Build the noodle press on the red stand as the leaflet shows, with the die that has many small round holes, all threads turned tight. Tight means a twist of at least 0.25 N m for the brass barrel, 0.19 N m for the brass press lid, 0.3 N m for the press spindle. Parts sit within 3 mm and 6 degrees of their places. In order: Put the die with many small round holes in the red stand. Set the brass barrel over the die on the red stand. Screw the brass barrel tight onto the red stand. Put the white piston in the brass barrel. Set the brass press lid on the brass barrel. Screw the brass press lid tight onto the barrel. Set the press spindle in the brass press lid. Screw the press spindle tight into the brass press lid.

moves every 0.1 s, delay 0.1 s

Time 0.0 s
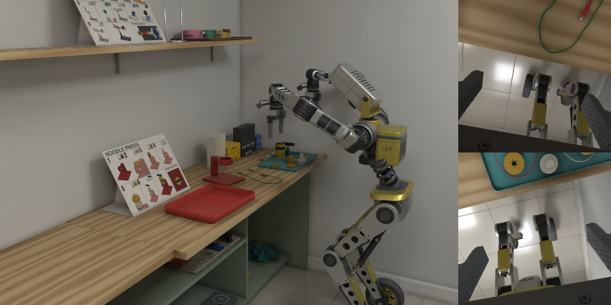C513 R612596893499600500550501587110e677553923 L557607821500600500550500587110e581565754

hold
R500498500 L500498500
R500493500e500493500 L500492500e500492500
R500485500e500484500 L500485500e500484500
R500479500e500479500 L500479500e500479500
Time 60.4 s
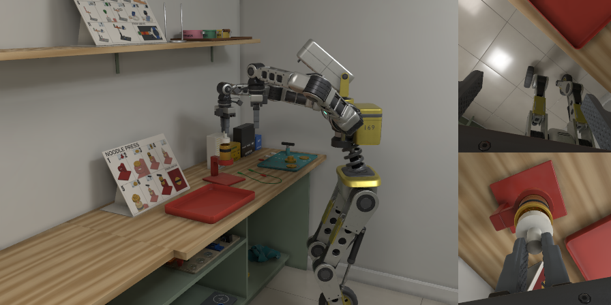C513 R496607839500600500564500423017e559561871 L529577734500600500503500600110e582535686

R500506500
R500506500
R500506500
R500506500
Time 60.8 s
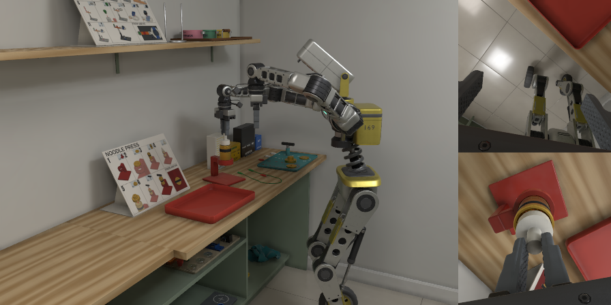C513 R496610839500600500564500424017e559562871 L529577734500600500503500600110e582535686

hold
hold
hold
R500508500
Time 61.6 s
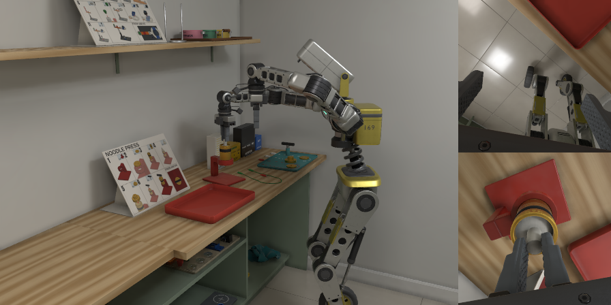C513 R496619839500600500564500424017e559566873 L529577734500600500503500600110e582535686

R500522500500500500500
R500516500
R500510501
R500504500
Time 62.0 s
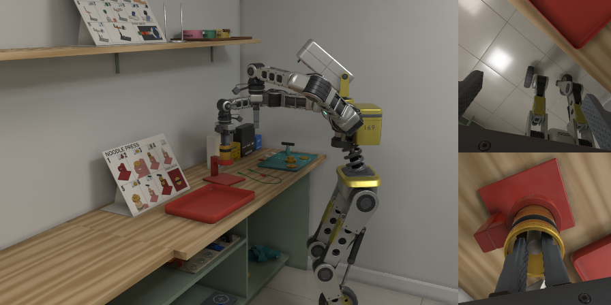C513 R495628839500600500564500424017e559570873 L529577734500600500503500600110e582535686

hold
R500500500
hold
R500500500500500500510
R500500500500500500505
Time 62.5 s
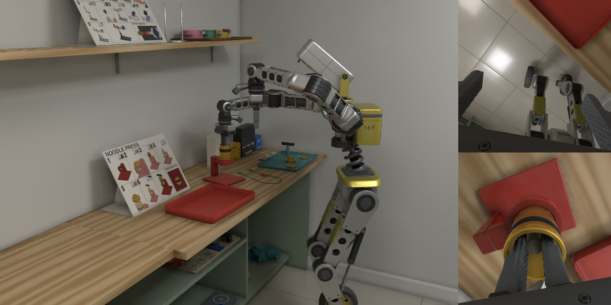C513 R495628839500600500564500424017e559570873 L529577734500600500503500600110e582535686

hold
hold
hold
hold
R500490500
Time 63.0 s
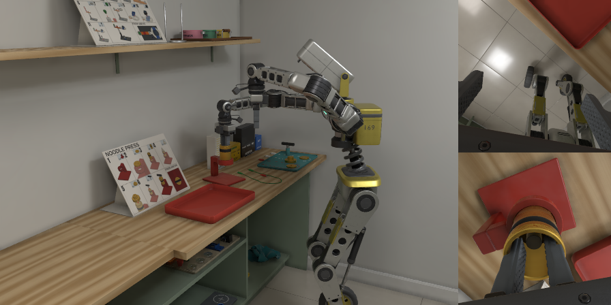C513 R495628839500600500564500424022e559570873 L529577734500600500503500600110e582535686

R500479500
R500466500
R502460503500499500506
R510467516500497500500
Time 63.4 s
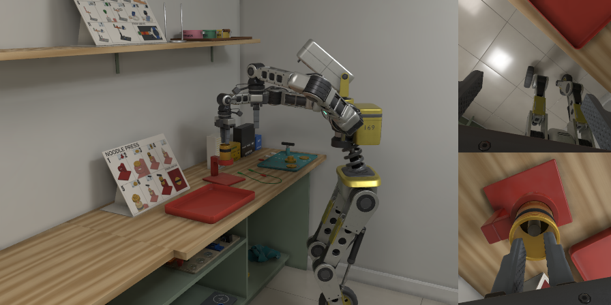C513 R496618839500600500565500424024e559566873 L529577734500600500503500600110e582535686

R519481532500495500507
R527497545500493499500
R531508550500492499508
R534513552500492500500
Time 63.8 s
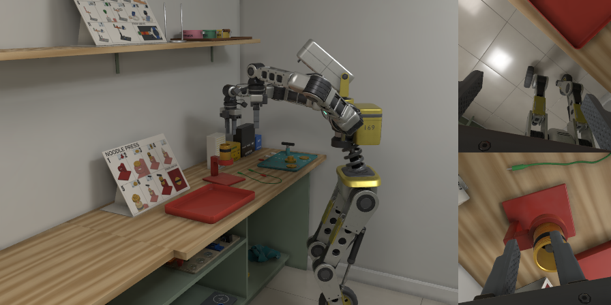C513 R504612854500600500571500429043e566563885 L529577734500600500504500600110e582535686

R534513552500491500507
R536513551500491499500
R538515548500492499507
R541516545500492499500
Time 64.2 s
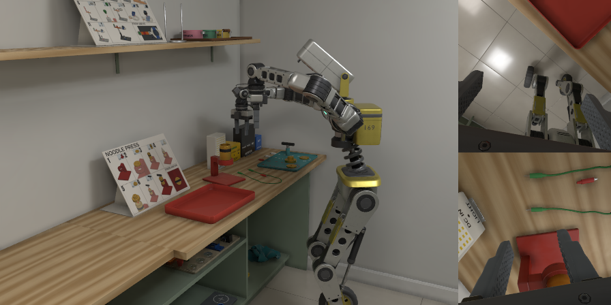C513 R519617876500600500579500439057e583567903 L529577734500600500503500600110e582535686

R544516543500492500506
R546517540500492500500
R548518537500492499506
R550519534500493499500
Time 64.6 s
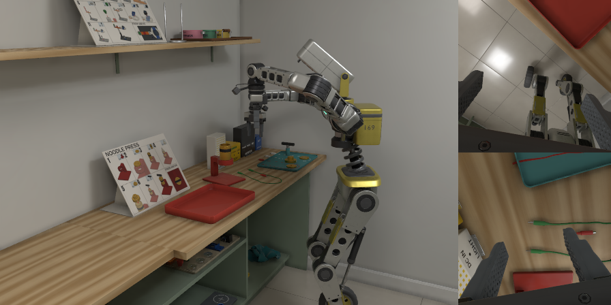C513 R538625895499600500586501449069e604571915 L529577734500600500503500600110e582535686

R552520532500494500506
R553520530500493500500
R553520529500493499505
R553520529500494499500e553507493 Le500500500
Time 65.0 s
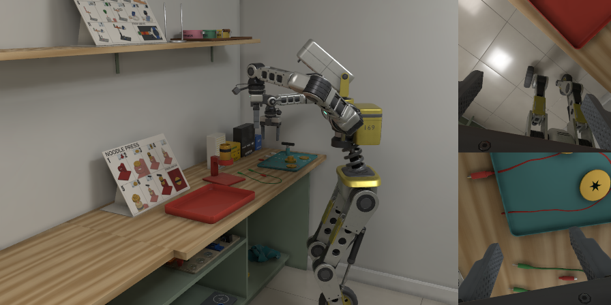C513 R560633909500600500591500459080e629575919 L529577734500600500503500600110e582535686

R552520528500494500505e551509489
R548520525500494500500
R542522522500494499500
R529527516500496499500
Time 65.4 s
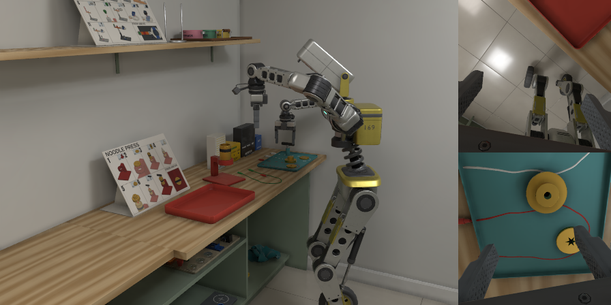C513 R582642921500600500594500467085e651577915 L529577734500600500504500600110e582535686

R517530510500498500500
R508527505
R502520502e497503501
R499511500
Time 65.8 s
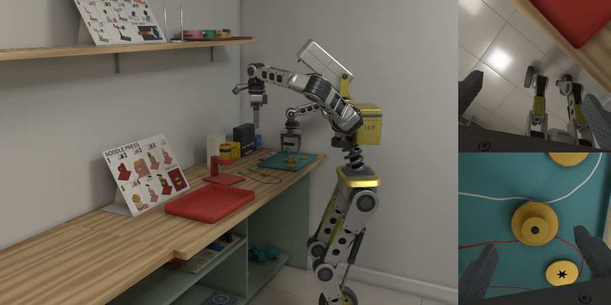C513 R589654925500600500595500470085e656576913 L529577734500600500503500600110e582535686

hold
R500500500
hold
R500501500
R501509500
R501518500
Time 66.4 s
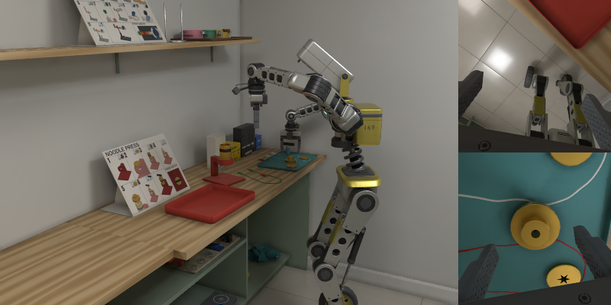C513 R588656925500600500595500470085e655577913 L529577734500600500503500600110e582535686

R501523500
R500523500
R500519500
R500513500
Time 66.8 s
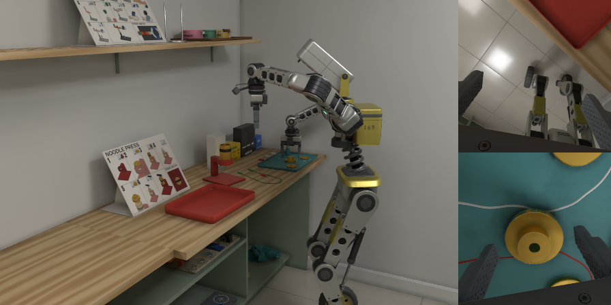C513 R589665924500600500595500470085e652577915 L529577734500600500503500600110e582535686

R500506500
hold
hold
R500500500500500500470
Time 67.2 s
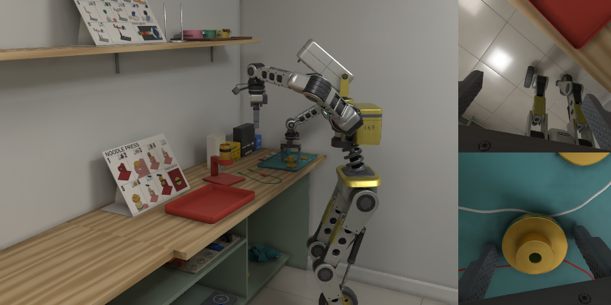C513 R589668925500600500595500470085e650577915 L529577734500600500503500600110e582535686

hold
hold
hold
R500498500
R500490500
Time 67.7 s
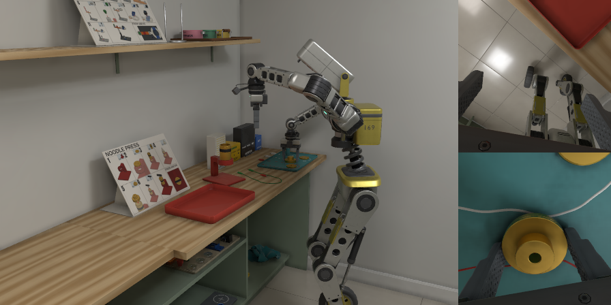C513 R589668925500600500595500470066e650577915 L529577734500600500503500600110e582535686

R500479500e511501496
R500465499e516502494
R498454499500499500500e515501494
R494451497500497500500e510500496
